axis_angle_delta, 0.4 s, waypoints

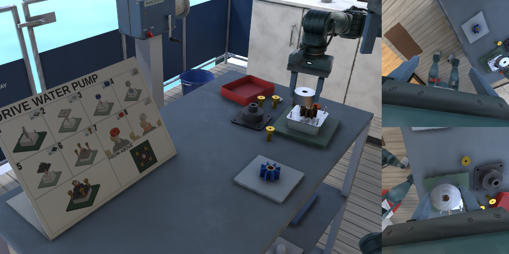R 449 -260 1021, 0 -1 -100, 83 -55 0, 59. L 473 89 1268, 0 0 -100, 0 -100 0, 110. Base. Camera 860 672 1510, -8 -85 -53, -100 9 1

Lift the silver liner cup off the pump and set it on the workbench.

right position: 3.6 4.8 -9.2; rotation: 0.02 -0.13 0.99 4.8; gripper: 4.9
left position: 0.0 0.0 0.0
base: 0.0 0.0 0.0
